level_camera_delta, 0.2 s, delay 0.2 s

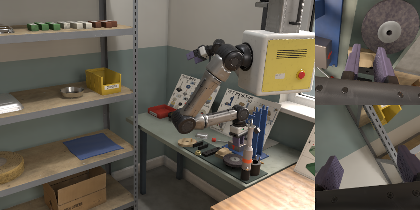R 221 385 1968, -80 49 35, -55 -35 -76, 94. L 454 773 1619, 5 100 -1, -74 3 -68, 26. Base. Camera 888, 1 33 94, 100 -2 0

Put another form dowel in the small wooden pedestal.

R500500500 L525499479501511505500 B500500500
